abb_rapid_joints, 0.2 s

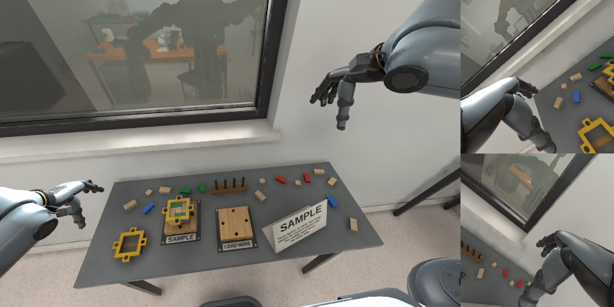R joints 52 121 -34 137 96 -58 47, 484 -310 1265, 0 0 -100, 100 0 0, 94, tips 17 -13 122, 29 106 123, 6 89 124, -17 95 122. L joints -25 63 7 130 43 -57 30, 453 393 998, 0 -1 -100, -100 1 0, 96, tips 17 13 122, 29 -106 123, 6 -107 125, -18 -107 121. Torso joints 761. Base. Camera 130 -10 1516, 68 -9 -72, -13 -99 0
T_ROB_R: MoveAbsJ [51.8,121.0,-34.5,136.9,96.3,-57.6,47.3], vmax, fine, tool0;
T_ROB_R: g_MoveTo 93.7;
T_ROB_R: Set_thumb [16.8,-12.7,121.9];
T_ROB_R: Set_index [29.1,106.0,123.5];
T_ROB_R: Set_middle [5.6,89.1,124.1];
T_ROB_R: Set_ring [-16.9,95.3,122.3];
T_ROB_L: MoveAbsJ [-25.4,63.2,6.6,130.2,42.8,-57.1,30.0], vmax, fine, tool0;
T_ROB_L: g_MoveTo 96.0;
T_ROB_L: Set_thumb [16.9,12.7,121.9];
T_ROB_L: Set_index [29.1,-106.0,123.5];
T_ROB_L: Set_middle [5.6,-106.9,124.6];
T_ROB_L: Set_ring [-18.0,-107.0,121.0];
Set_torso [760.7];
Set_base [0.0,0.0,0.0];

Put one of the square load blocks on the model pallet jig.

T_ROB_R: MoveAbsJ [51.8,120.9,-34.4,136.8,96.2,-57.6,47.4], vmax, fine, tool0;
T_ROB_R: g_MoveTo 71.4;
T_ROB_R: Set_index [29.1,105.0,123.5];
T_ROB_R: Set_middle [5.6,45.1,80.1];
T_ROB_R: Set_ring [-12.9,40.4,76.3];
T_ROB_L: MoveAbsJ [-25.4,63.2,6.6,130.1,42.9,-57.1,30.0], vmax, fine, tool0;
T_ROB_L: Set_thumb [16.8,12.6,122.0];
Set_base [-0.1,0.0,0.0];
